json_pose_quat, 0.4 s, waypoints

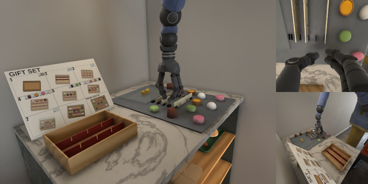R 19 -842 946, 3 4 -100, -56 83 2, 16, tips 0 -20 177, 15 19 178, -15 18 178. Base. Camera 308 -107 1225, -18 -94 -30, -98 21 -6
{"arm": {"position": [0.019, -0.842, 0.946], "rotation": [0.020, -0.292, 0.956, 0.014], "gripper": 0.016, "thumb": [0.000, -0.020, 0.177], "index": [0.015, 0.019, 0.178], "middle": [-0.015, 0.018, 0.178]}, "base": [0.000, 0.000, 0.000]}

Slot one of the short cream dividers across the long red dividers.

{"arm": {"position": [-0.088, -0.898, 0.946], "rotation": [0.003, -0.292, 0.956, -0.003], "gripper": 0.017, "thumb": [0.000, -0.021, 0.177], "middle": [-0.015, 0.019, 0.178]}}
